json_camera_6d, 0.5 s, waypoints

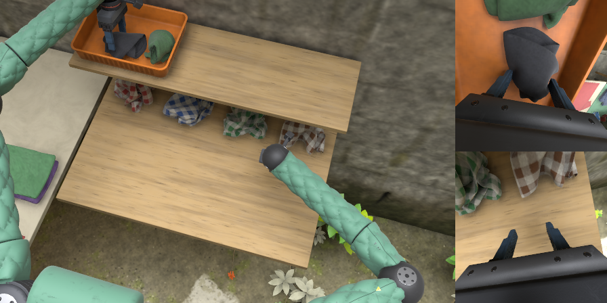R 172 33 1802, 11 6 99, 96 25 -12, 59. L -352 -361 1675, 0 67 74, -28 71 -64, 75. Base. Camera 1705, 1 -46 -89
{"right": {"position": [0.172, 0.033, 1.802], "rotation": [0.253, -0.967, 0.031, 0.961, 0.248, -0.125], "gripper": 0.059}, "left": {"position": [-0.352, -0.361, 1.675], "rotation": [0.959, 0.212, -0.188, -0.284, 0.713, -0.641], "gripper": 0.075}, "base": [0.000, 0.000, 0.000]}

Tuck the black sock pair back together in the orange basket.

{"right": {"position": [0.172, 0.033, 1.802], "rotation": [0.253, -0.967, 0.031, 0.961, 0.248, -0.125], "gripper": 0.059}, "left": {"position": [-0.351, -0.361, 1.679], "rotation": [0.959, 0.211, -0.188, -0.283, 0.710, -0.644], "gripper": 0.063}, "base": [0.000, 0.000, 0.000]}
